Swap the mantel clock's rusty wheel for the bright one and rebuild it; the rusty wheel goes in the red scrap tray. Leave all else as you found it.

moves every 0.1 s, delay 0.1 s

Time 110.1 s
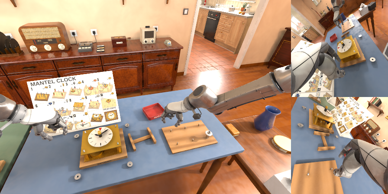C538 R538641371496600502410496543029t513519634i517582635m507547580r489543571e618539320 L412622338502600503414503449021t514476634i517423636m507453580r489456571e361525259

R565490486499513499500
R563490486500513500500
R559492488500513500500
R552495490499511500500
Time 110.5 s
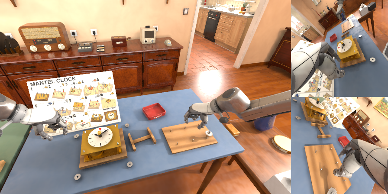C538 R565638365497600503420496560029t513519634i517582635m507547580r489543571e634535300 L412622338503600502414503449021t514476634i517423636m507453580r489456571e361525259

R538502492499507499500
R525508494500504499500
R511507497
hold
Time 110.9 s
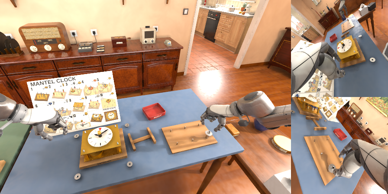C538 R582638362498600503427496569029t513519634i517582635m507547580r489543571e640534289 L411622338502600502414503449021t514476634i517423636m507453580r489456571e361525260

hold
hold
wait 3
R498500499 L499499499
hold
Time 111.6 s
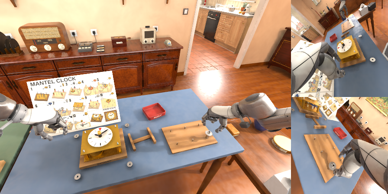C538 R583639362498600503428497569029t513519634i517582635m507547580r489543571e640535288 L412622338502600502414503449021t514476634i517423636m507453580r489456571e361525260

R499499499
hold
hold
R500512497
R501524495
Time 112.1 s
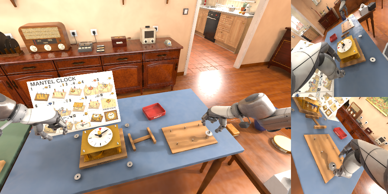C538 R582639362498600503428497569029t513519634i517582635m507547580r489543571e640535288 L411622338502600502414503449021t514476634i517423636m507453580r489456571e361525259

R501528494
R500521497500501500500
R500511498
L499499498
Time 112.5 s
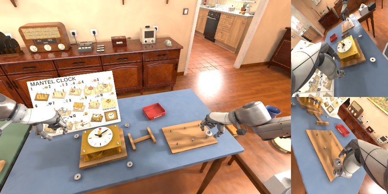C538 R583649361498600502428497569029t513519634i517582635m507547580r489543571e641543289 L411622338502600502414503449021t514476634i517423636m507453580r489456571e361525259

hold
hold
Rt501502500i500499500
Rt501505500i500496500
hold
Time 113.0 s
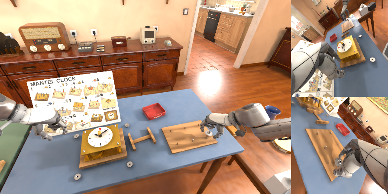C538 R583650361498600502428497570029t513520634i517582635m507547580r489543571e642544289 L411622338502600502414503449021t514476634i517423636m507453580r489456571e361525259

Rt501504500i500496500
Rt501504500i500497500
Ri500497500
Rt501504500i500496500
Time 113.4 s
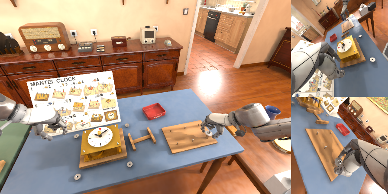C538 R583650361498600502428497570020t514526634i517577635m507547580r489543571e641544289 L411622338502600502414503449021t514476634i517423636m507453580r489456571e361525259

Rt501504500
R499497499t501504500i500496500
R499494499t500502500i500498500
R500489499t501508498i501491498m500500498r500500498
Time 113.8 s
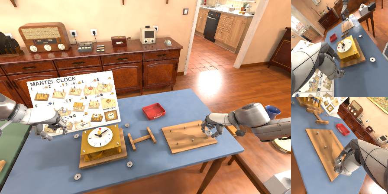C538 R583649361498600502428497570016t515528634i517575635m507547580r489543571e641544289 L411622338502600502414503449021t514476634i517423636m507453580r489456571e361525259

R500486498t501515496i502484496m500500496r500500497
R500488498t501517495i502483495r500500497
R500492499t500514496i501487496m500500497r500500497
R500496499t500512497m500500497r500500497
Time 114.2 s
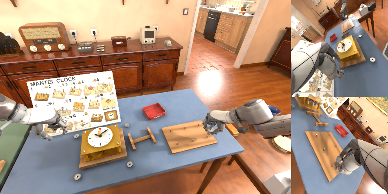C538 R583645361498600502428497570003t517537632i518565633m507547576r489543568e641539289 L411622338502600502414503449021t514476634i517423636m507453580r489456571e361525259

Rt500511497m500500497r500500497
Rt500512496m500500497r500500497
Rt500512496i502489497m500500497r500501497
Rt500512496m500500497r500501497
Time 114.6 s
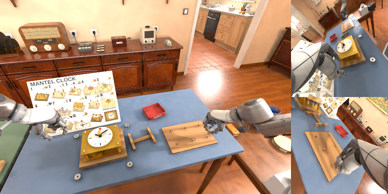C538 R583644361498600502428497570002t517538632i517565633m507547572r489544564e641539289 L411622338502600502414503449021t514476634i517423636m507453580r489456571e361525259

Rt499511497m500500497
Rt499512497m500501497r500501498
Rt499512496
R497498498t499512496r500501499
